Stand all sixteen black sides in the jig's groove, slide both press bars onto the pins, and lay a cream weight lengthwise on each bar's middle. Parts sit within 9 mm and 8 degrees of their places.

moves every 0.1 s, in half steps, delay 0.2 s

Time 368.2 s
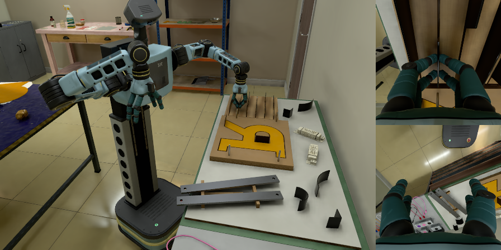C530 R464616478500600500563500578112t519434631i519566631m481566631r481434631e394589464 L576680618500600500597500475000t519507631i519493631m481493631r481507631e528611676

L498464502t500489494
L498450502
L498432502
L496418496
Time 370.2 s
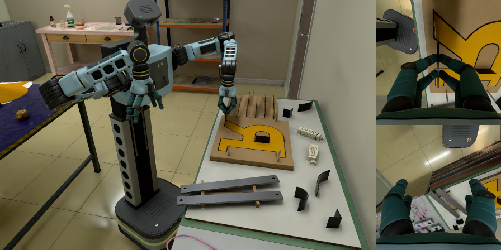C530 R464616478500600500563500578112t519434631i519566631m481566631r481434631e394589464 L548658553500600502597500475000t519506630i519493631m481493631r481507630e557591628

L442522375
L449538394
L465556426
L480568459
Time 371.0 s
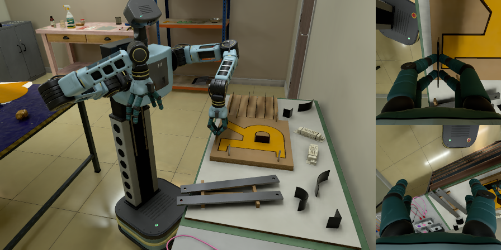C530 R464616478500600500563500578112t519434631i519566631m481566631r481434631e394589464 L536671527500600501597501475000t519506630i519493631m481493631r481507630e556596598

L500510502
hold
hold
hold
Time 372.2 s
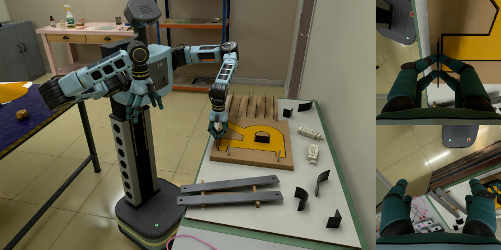C530 R463616478500600500563500578112t519434631i519566631m481566631r481434631e394589464 L537674527500600500597500475000t519506630i519493631m481493631r481507630e556598598

L504510502
L502512502
L500514502
L500514502t500490496m500518490
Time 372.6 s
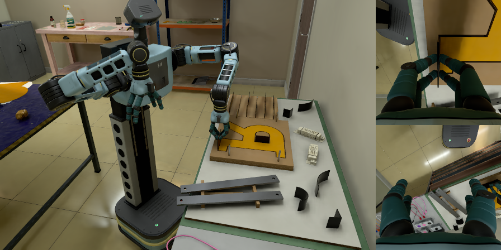C530 R464616478500600500563500578112t519434631i519566631m481566631r481434631e394589464 L538675527500600500597500475000t519506630i519493631m481493631r481507630e556599598

L500514502e498502494
L500514502e498500494
L498514502
L498510502
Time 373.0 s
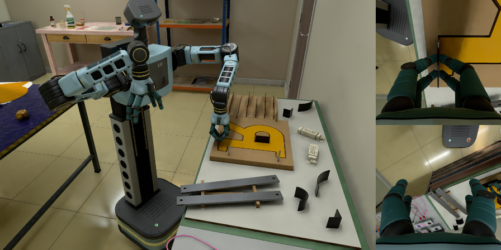C530 R464616478500600500563500578112t519434631i519566631m481566631r481434631e394589464 L538678527500600500597500475000t519507631i519493630m481493631r481507630e556599597

hold
hold
hold
Lt500492496i500514493m500515492r500486493
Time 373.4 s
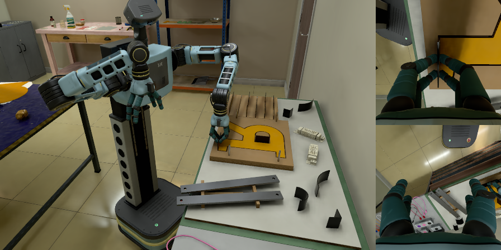C530 R464616478500600500563500578112t519434631i519566631m481566631r481434631e394589464 L538680527500600500597500475000t519507631i519493630m481493631r481507630e556599597

Lt500497499i500506498m500506498r500494498
Lt500501500i500499500m500499500r500501500
Lt500503500i500497500m500497500r500503500
Lt500505500i500495500m500495500r500505500
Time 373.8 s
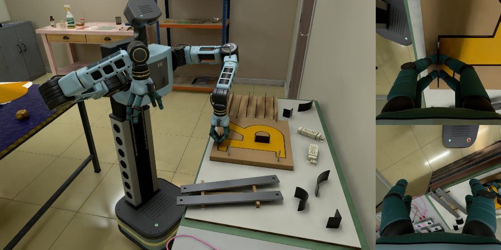C530 R464616478500600500563500578112t519434631i519566631m481566631r481434631e394589464 L538680527500600500597500475000t519508631i519492631m481492631r481508631e556599597

Lt500507500i500493500m500493500r500507500
hold
Li500497500
Lt500503500i500497500m500496500r500504500
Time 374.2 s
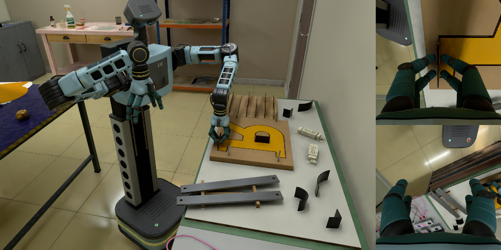C530 R464616478500600500563500578112t519434631i519566631m481566631r481434631e394589464 L538680527500600500597500475012t519514631i519486631m481486631r481514631e556599597

L500492504
L500482504t500503500i500496500m500497500r500503500
L500462504
L502444504i500498500
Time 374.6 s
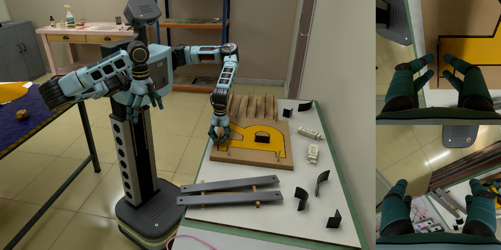C530 R464616478500600500563500578112t519434631i519566631m481566631r481434631e394589464 L538679527500600500597500475018t519517631i519483631m481482631r481518631e556599597

L509428520
L516424543
L531434577
L541452604
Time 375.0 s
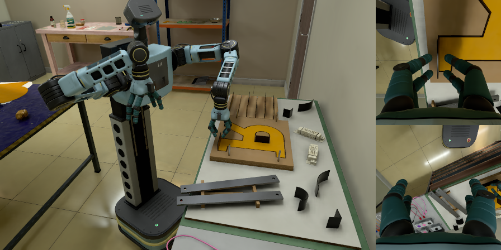C530 R463616478500600500563500578112t519434631i519566631m481566631r481434631e394589464 L539669529500600500597500475021t519519631i519481631m481481631r481519631e556595602

L550472624
L554486633
L554496637
L554500637
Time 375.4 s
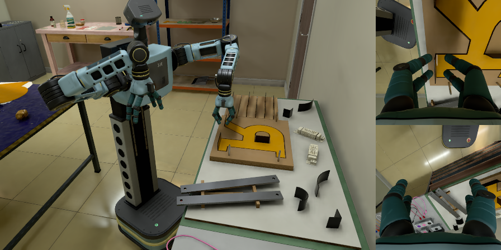C530 R464616478500600500563500578112t519434631i519566631m481566631r481434631e394589464 L547662547500600499597500475021t519519631i519481631m481481631r481519631e558593622

L554500637e468524637
L554500637e456526630
L554500637
L552502634
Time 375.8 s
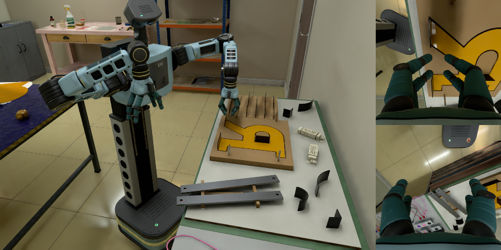C530 R464616478500600500563500578112t519434631i519566631m481566631r481434631e394589464 L556662568500600499597500475021t519519631i519481631m481481631r481519631e554597645

L552502632
L550502628
L545500616
L538502600
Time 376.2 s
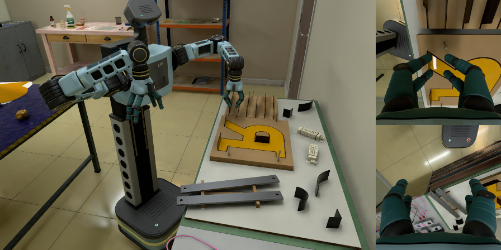C530 R464616478500600500563500578112t519434631i519566631m481566631r481434631e394589464 L565662589500600499597500475021t519519631i519481631m481481631r481519631e543604663

L529504577
L522506555
L512506535
L505506520
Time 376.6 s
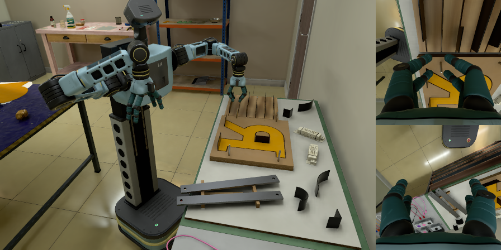C530 R464616478500600500563500578112t519434631i519566631m481566631r481434631e394589464 L570663603500600500597500475021t519519631i519481631m481481631r481519631e535608671

L502504510
hold
hold
hold
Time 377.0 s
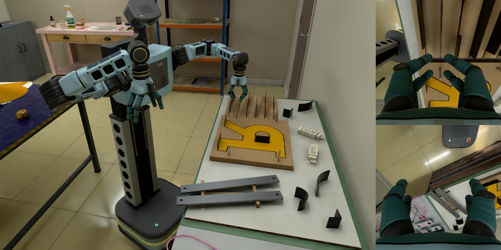C530 R464616478500600500563500578112t519434631i519566631m481566631r481434631e394589464 L571664606500600500597500475021t519519631i519481631m481481631r481519631e534609672

L498500508
L497502518
L494504536
L493508556e457526528
L490512580e436536537
L490516598
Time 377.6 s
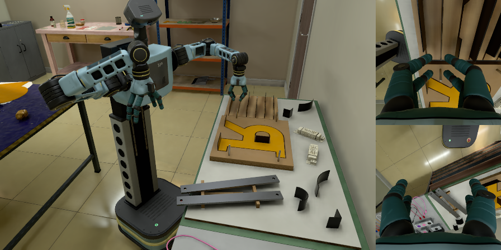C530 R464616478500600500563500578112t519434631i519566631m481566631r481434631e394589464 L571664609500600500597500475021t519519631i519481631m481481631r481519631e530610675

L489522612
L489530618
L489538606
L490548586e433522519
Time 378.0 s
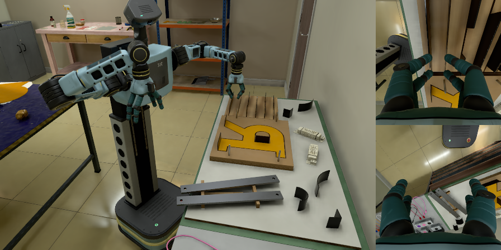C530 R464616478500600500563500578112t519434631i519566631m481566631r481434631e394589464 L570667625500600500597500475021t519519631i519481631m481481631r481519631e516616682

L492552554
L495552526t500495500i500505500m500505500r500495500
L498542510
L498532502t500495500i500505500m500505500r500495500
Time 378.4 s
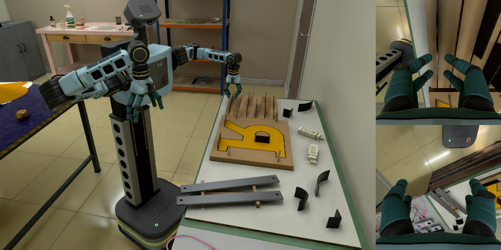C530 R464616478500600500563500578112t519434631i519566631m481566631r481434631e394589464 L568675637500600500597500475021t519519631i519481631m481481631r481519631e508619684

L498518502t500495500i500505500m500505500r500495500
Lt500495500i500505500m500505500r500495500
Lt500495500i500505500m500505500r500495500
L498500500t500495500i500505500m500505500r500495500
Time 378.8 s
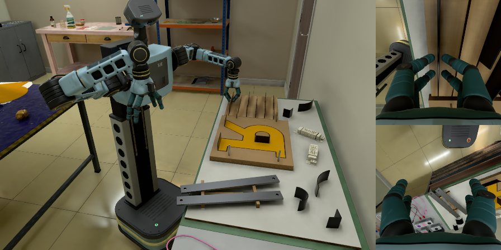C530 R464616478500600500563500578112t519434631i519566631m481566631r481434631e394589464 L568680638500600500597500475009t519512631i519487631m481487631r481513631e508619684

Lt500495500i500505500m500505500r500495500
Lt500499500i500505500m500503500r500495500
Lt500496498i500507497m500507497r500494497
Lt500491495i500514492m500514492r500487493
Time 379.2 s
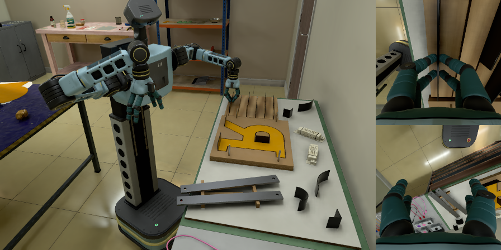C530 R464616478500600500563500578112t519434631i519566631m481566631r481434631e394589464 L568680638500600500597500475000t519508632i519492632m481491632r481508632e508619684

Lt500487493i500519489m500520489r500482489
L498498500
L498490500t500489494m500518490
L498480500r500483491
L498466502
